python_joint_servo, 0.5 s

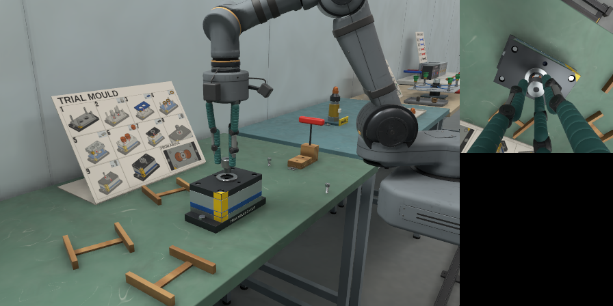R joints -44 14 17 96 -23 81 -63, 467 283 140, 0 -1 -100, -94 33 0, 29. Torso joints 698. Base. Camera -65 922 411, 60 -74 -30, -77 -63 -1
arm.servo_j([-0.775, 0.240, 0.288, 1.672, -0.408, 1.408, -1.096])
arm.gripper.move(0.029)
torso.move(0.698)
base.move(0.000, 0.000, 0.000)

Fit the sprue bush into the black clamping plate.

arm.servo_j([-0.778, 0.245, 0.300, 1.691, -0.394, 1.370, -1.083])
arm.gripper.move(0.023)
